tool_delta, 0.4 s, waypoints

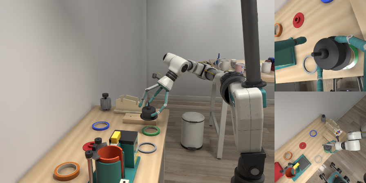R 40 457 1136, -62 76 -22, 67 65 37, 77, tips 0 -44 199, 40 22 200, -40 22 200. Base. Camera 596, 0 30 95, 100 2 0

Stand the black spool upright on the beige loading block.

R598555474505503517485t500500500i486497499m514498498 B500500500
